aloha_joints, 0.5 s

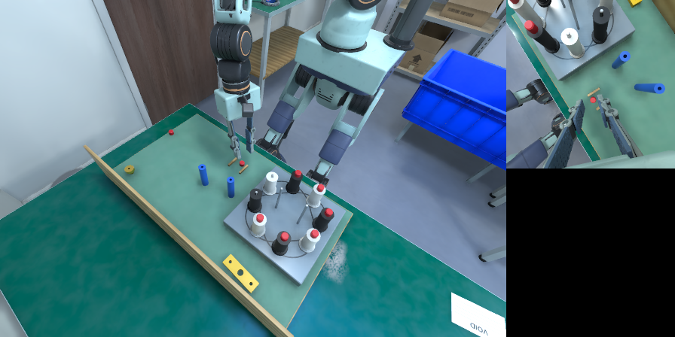R joints 43 44 32 125 -32 19 -61, 415 -46 88, 5 19 -98, 96 -29 0, 31. Torso joints 308. Base. Camera 760 233 589, -49 -34 -80, -63 77 6
[0.747, 0.767, 0.553, 2.180, -0.564, 0.334, -1.060, 0.22, 0.308, 0.000, 0.000, 0.000]

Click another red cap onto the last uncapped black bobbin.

[0.732, 0.838, 0.509, 2.146, -0.611, 0.306, -1.095, 0.22, 0.308, 0.000, 0.000, 0.000]
